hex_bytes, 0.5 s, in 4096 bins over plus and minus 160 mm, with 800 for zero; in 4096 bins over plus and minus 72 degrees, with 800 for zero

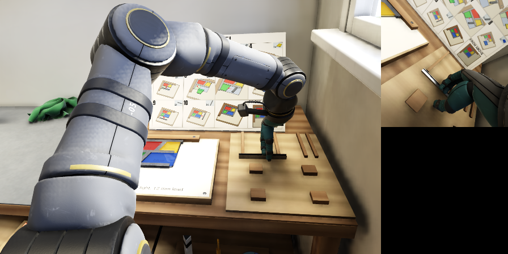R 163 376 599, -4 97 -22, 14 22 96, 24, tips 12 21 105, 20 57 105, 6 58 105. Base. Camera 1269, -3 44 90, 100 7 0

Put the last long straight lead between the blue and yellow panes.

8017BF8566567FD7FEB47800800800800800800800800800800800800
